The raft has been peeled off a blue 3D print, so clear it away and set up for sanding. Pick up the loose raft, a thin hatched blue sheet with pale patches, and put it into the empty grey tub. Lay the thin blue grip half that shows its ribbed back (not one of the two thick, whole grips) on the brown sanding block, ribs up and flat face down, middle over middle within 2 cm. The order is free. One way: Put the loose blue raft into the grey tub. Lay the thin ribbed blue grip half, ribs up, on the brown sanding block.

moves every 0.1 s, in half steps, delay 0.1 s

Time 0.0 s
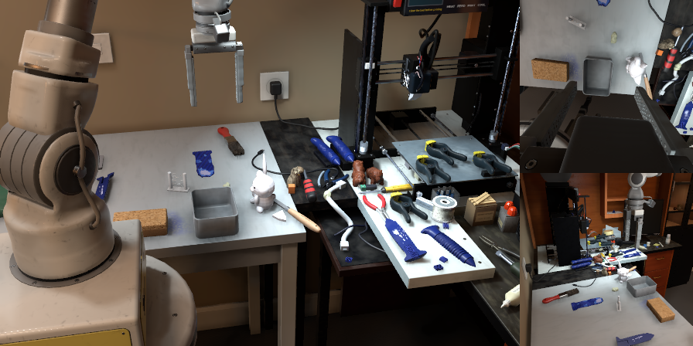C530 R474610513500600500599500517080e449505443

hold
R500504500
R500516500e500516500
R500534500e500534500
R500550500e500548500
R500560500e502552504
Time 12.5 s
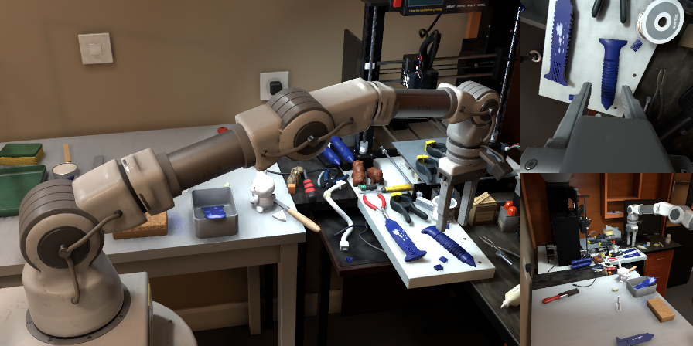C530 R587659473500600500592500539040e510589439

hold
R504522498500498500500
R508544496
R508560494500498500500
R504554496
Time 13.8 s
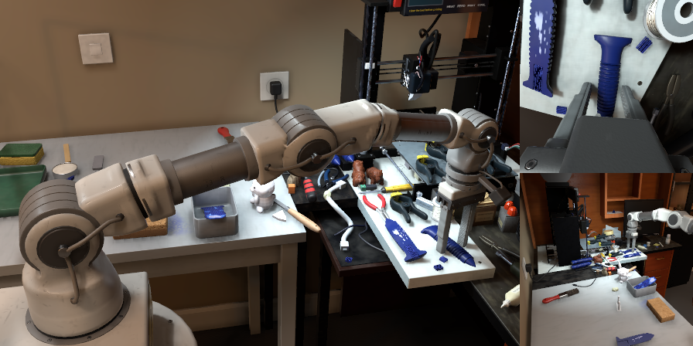C530 R589671472500600500592500540040e511595439

R500502500
hold
R500502500500500500497
hold
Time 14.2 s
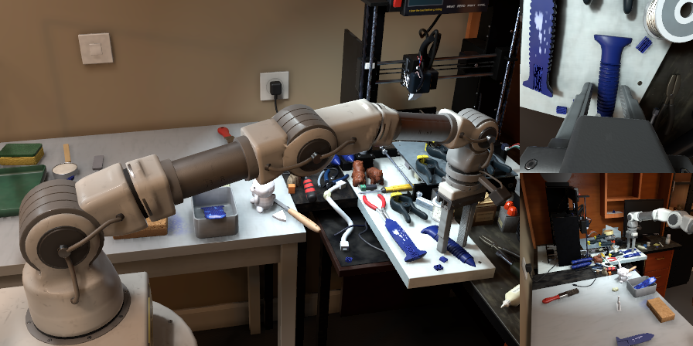C530 R589671472500600500592500540034e511595439

R500502500500500500497
hold
R500502500500500500497
hold
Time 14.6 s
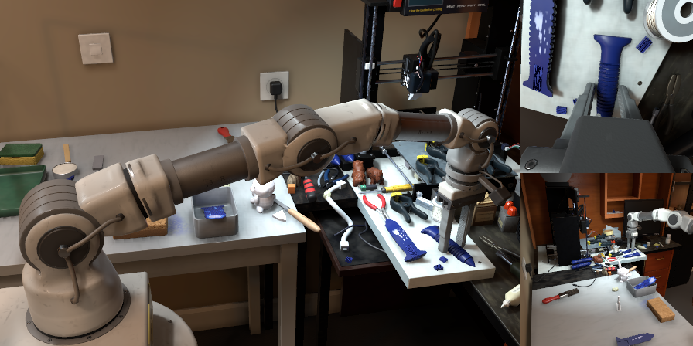C530 R589671472500600500592500540028e511595439

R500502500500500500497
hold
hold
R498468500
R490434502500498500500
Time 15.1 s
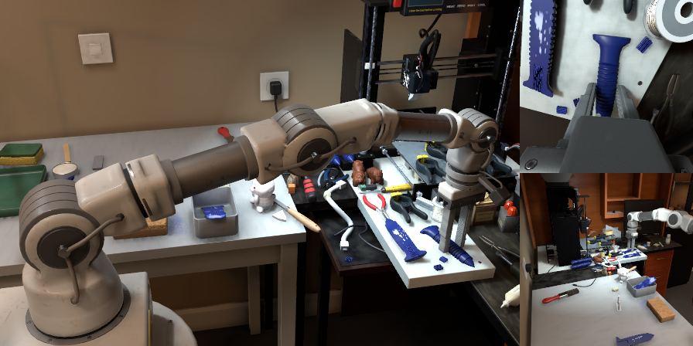C530 R589671472500600500592500540027e511594439

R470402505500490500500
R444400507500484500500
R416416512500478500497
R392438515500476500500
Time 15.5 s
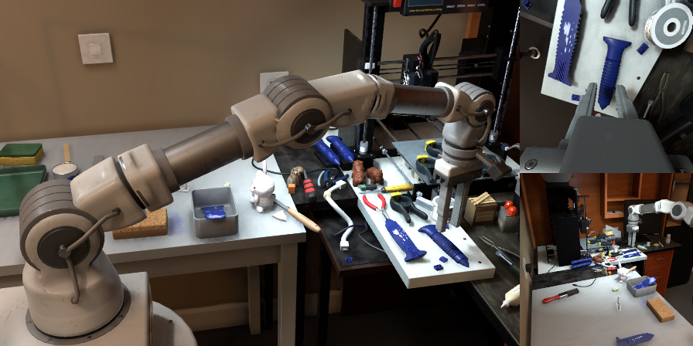C530 R582655473500600500589500546023e504573437

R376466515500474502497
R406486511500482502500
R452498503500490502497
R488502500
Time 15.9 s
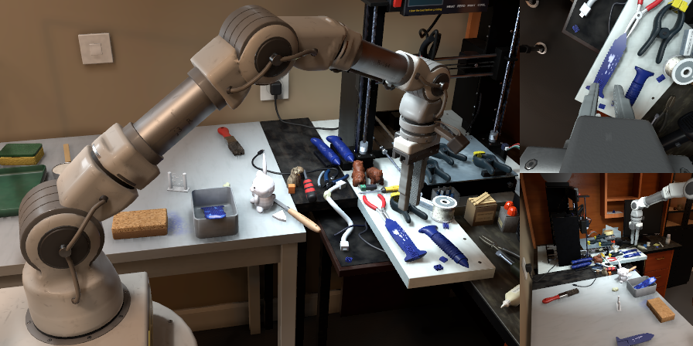C530 R563648476501600500581499558016e494555434

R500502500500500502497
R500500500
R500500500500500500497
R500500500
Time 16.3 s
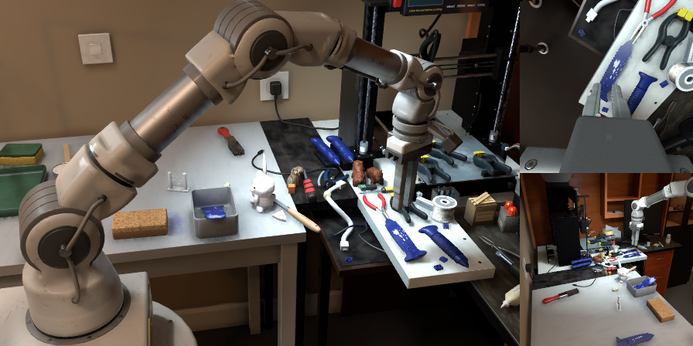C530 R563649476500600500581500559010e494555434

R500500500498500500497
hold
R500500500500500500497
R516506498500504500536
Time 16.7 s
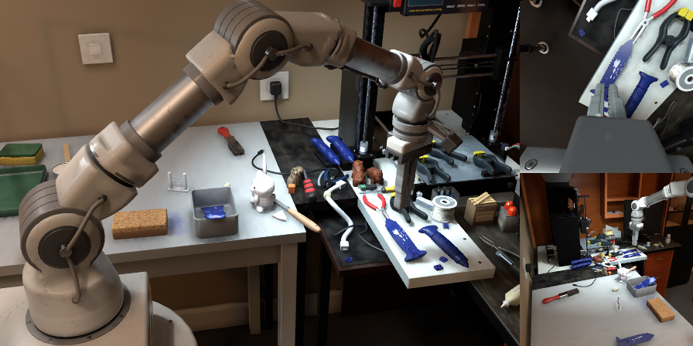C530 R563648476500600500581500559000e494555435

R544516497500514500500
R574530494500526500500
R592540494500536500500
R592542492500536500500
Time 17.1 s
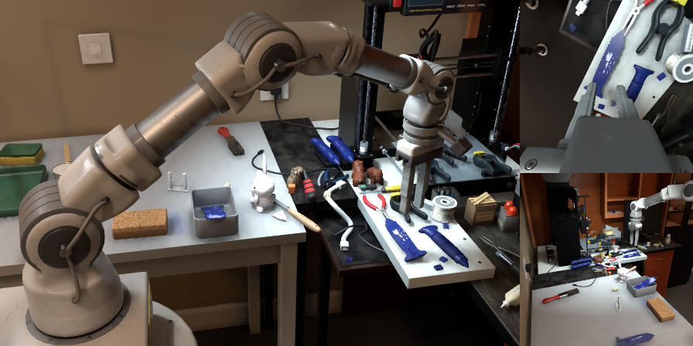C530 R572652475500600500587500550040e501567437

R584540494500532500500
R560530494500522498500
R532516497
hold
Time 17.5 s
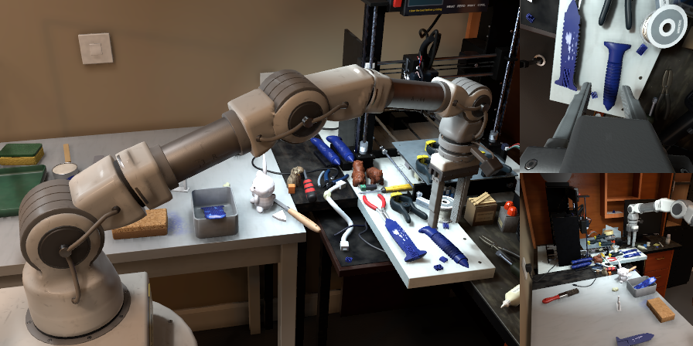C530 R585659474499600500595501533041e509585439

hold
hold
hold
R502522496
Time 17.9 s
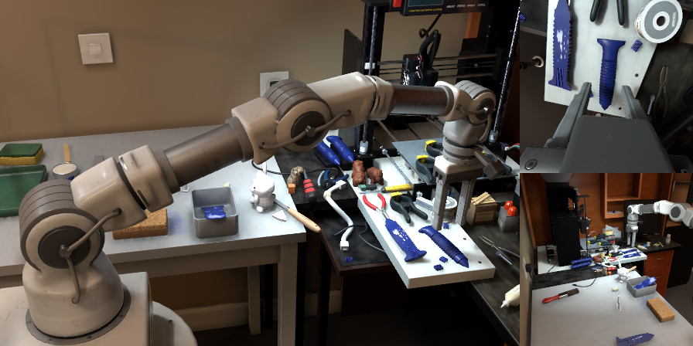C530 R586659474500600500595500532041e508585439

R504544494500498500500
R504560492
R504552496
R500542498
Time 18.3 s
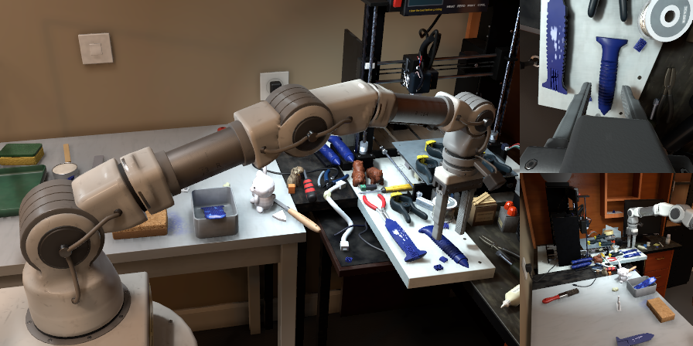C530 R586666473500600500594500533041e510589439

R500530498
R500518498
hold
hold
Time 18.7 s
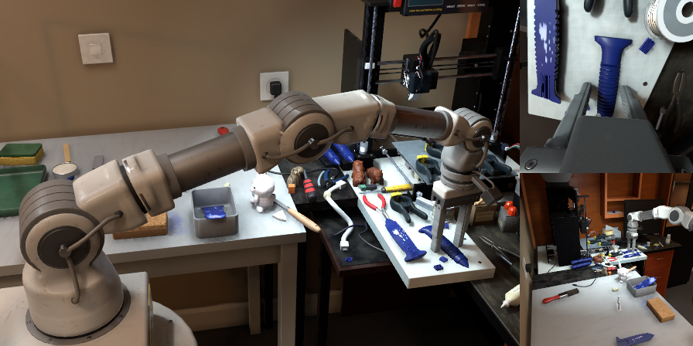C530 R586671472500600500594500533041e510590439

R500502500500500500497
R500500500
R500500500500500500497
hold
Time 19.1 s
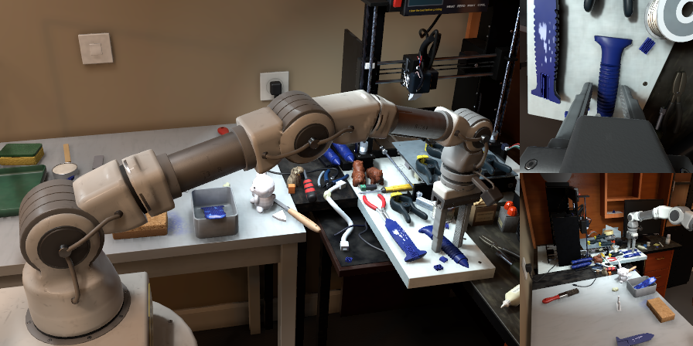C530 R586671472500600500594500533035e510590439

R500500500500500500497
hold
R500500500500500500497
hold
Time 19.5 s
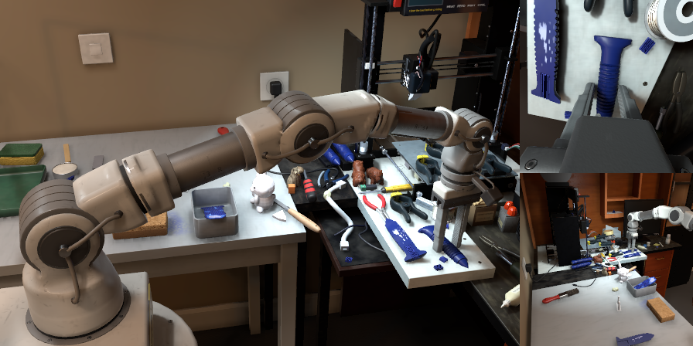C530 R586671472500600500594500533029e510590439

R500500500500500500497
hold
hold
R498468500
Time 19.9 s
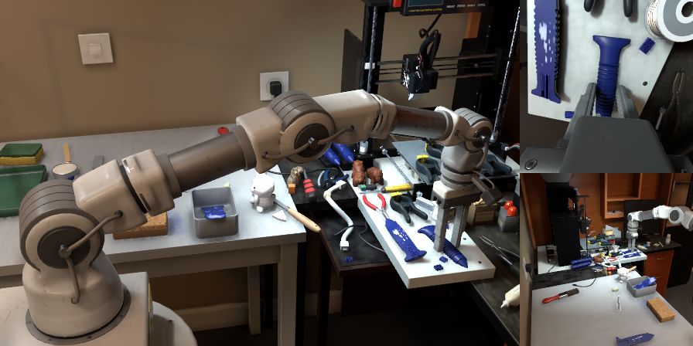C530 R586671472500600500594500533027e510590439

R492434502500498500500
R472402505500492500500
R446400507500484500500
R416416510500478500500
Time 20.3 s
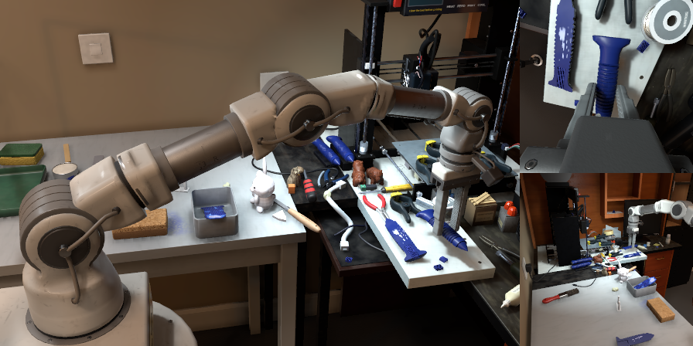C530 R582657473500600500593500537027e506576438

R394438513500474500500
R380466515500472502500
R374482515500470502500
R372494515500468502500
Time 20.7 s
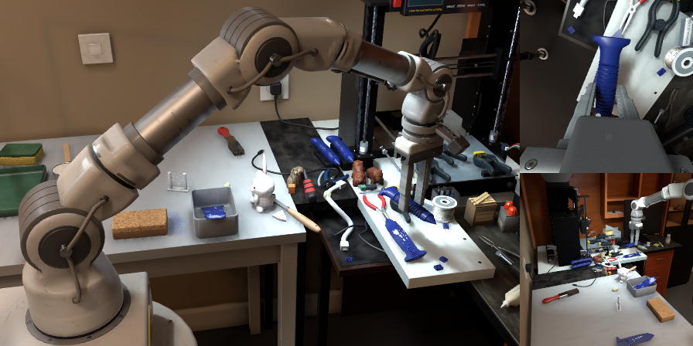C530 R558648476500600500583499555027e492554435

R370498517500468500500
R372500515498466500500
R372502517498466502500
R372500515498464502500
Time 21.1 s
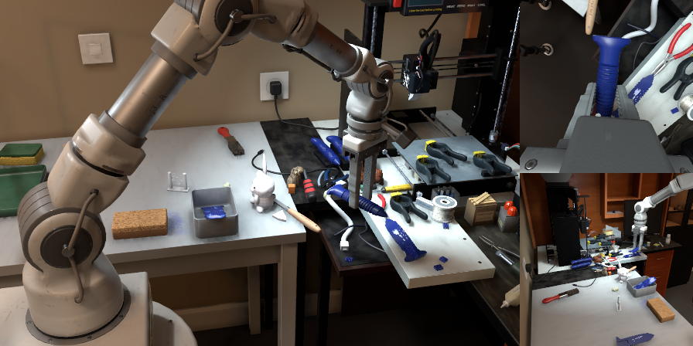C530 R537648479501600500571499570027e479541433

R372500515500464502500
R370500515500462502500
R374500515500462502500
R372500517500462502500
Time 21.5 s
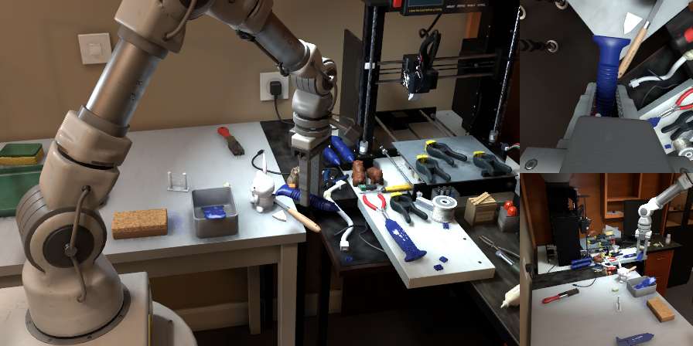C530 R513648482500600500552500585027e468533431

R374500517500464500500
R374500515500464500500
R372500515500464500500
R374498515500464502500
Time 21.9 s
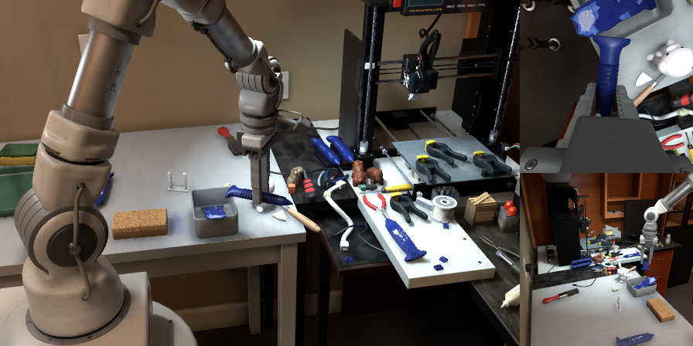C530 R487648485501600500528500596027e457528429

R372500517500466502500
R374500517500468502500
R372500517500468500500
R372502515500470500500
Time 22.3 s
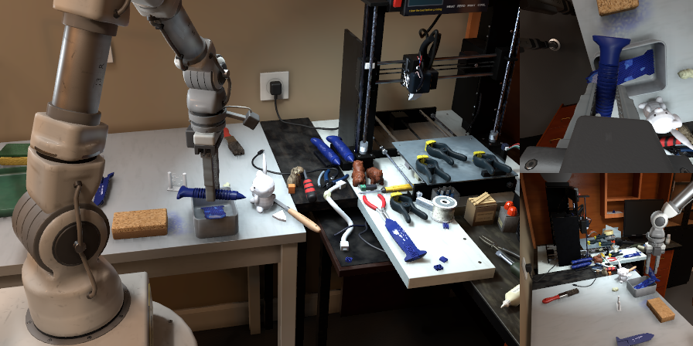C530 R466648488500600500510500600027e448525429

R372506515500472500500
R376514515500474502500
R382522515500476502500e491506528
R400532513500482502500e501512536
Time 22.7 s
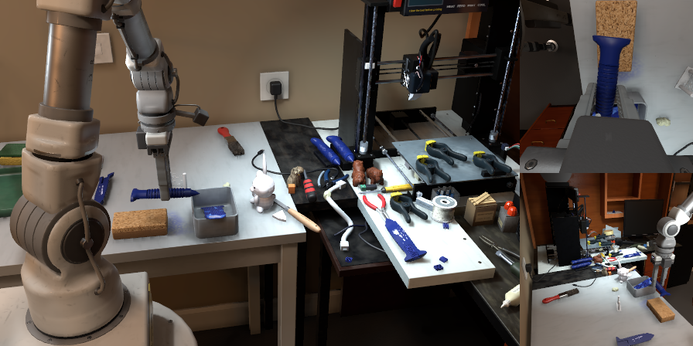C530 R443650490501600500492500600027e442525431

R426534510500488502500
R460524505
R482512502
R498502500500500500500
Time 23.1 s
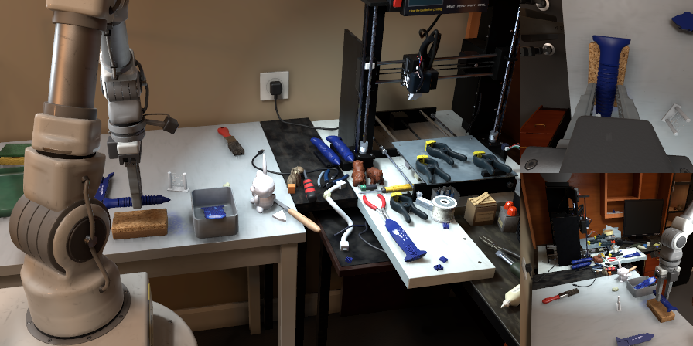C530 R433655492500600500487500599027e443527436

hold
hold
R502516500500498500500
R502532500
R502540500
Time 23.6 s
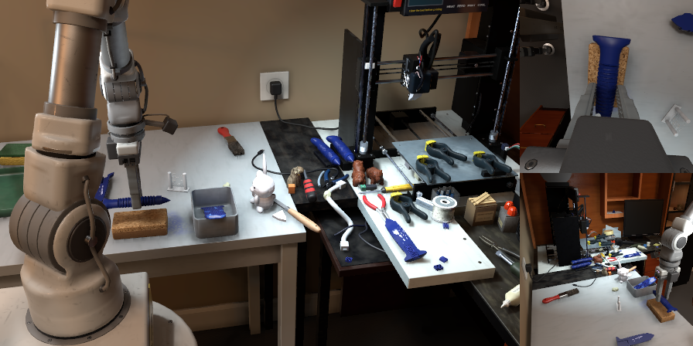C530 R433658492500600500486500599027e444528439

R502536500500498500500
R502528500
R500520500
R500510500
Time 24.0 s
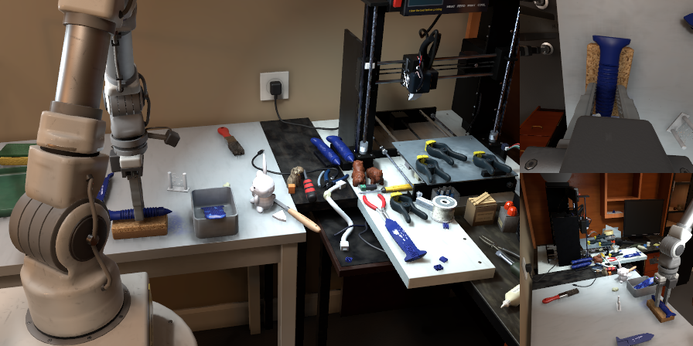C530 R433663492500600500485500599027e445530444

hold
hold
R500500500500500500517
R500498500
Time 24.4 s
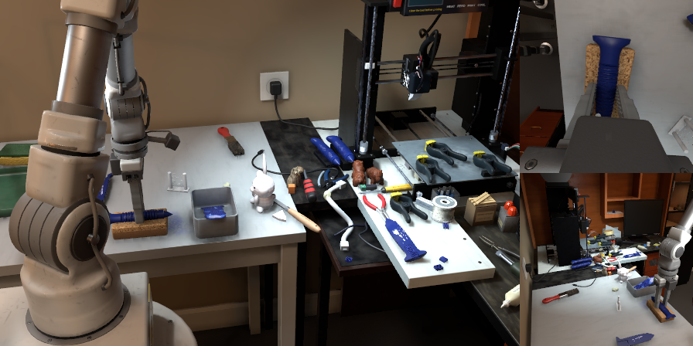C530 R433664492500600500485500599036e445530444

hold
hold
hold
R500470500500500500536
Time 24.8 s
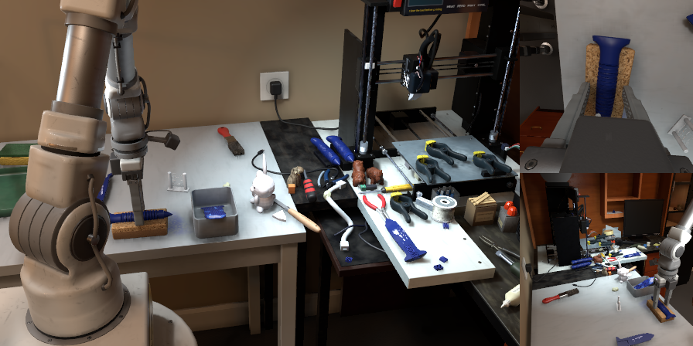C530 R433663492500600500485500599044e445530444

R500440500
R500408500
R500400500
R500404500
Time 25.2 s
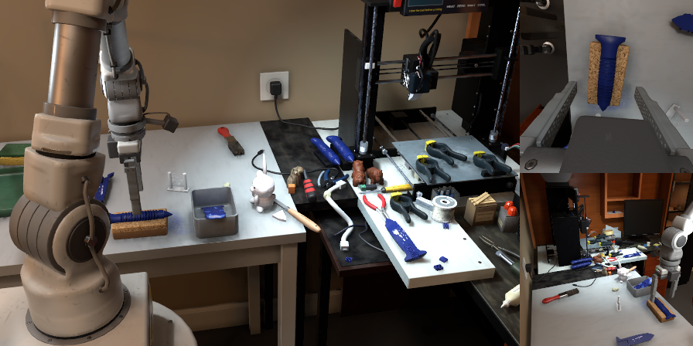C530 R433647492500600500485500599080e441525432

R500418500
R500450500
hold
hold
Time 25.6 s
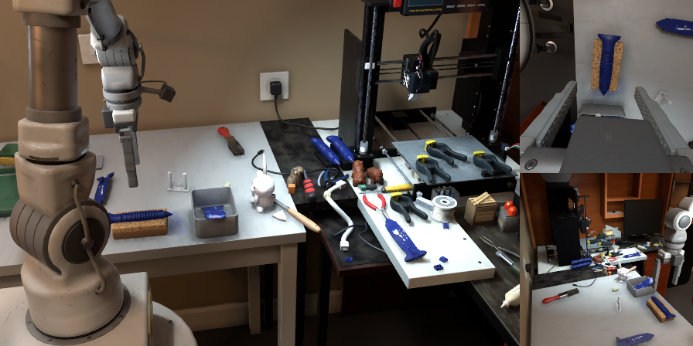C530 R433638492500600500485500599080e436522424

hold
hold
R500500500
hold
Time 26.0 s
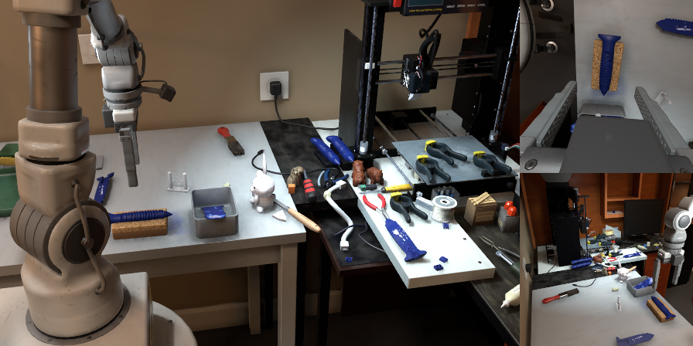C530 R433638492500600500485500599080e436522424

hold
hold
hold
hold
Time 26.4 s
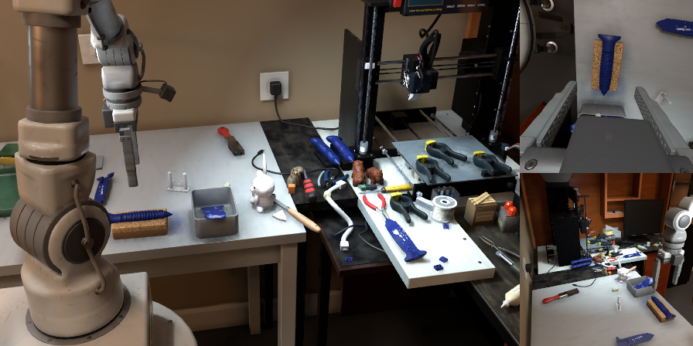C530 R433638492500600500485500599080e436522424

done
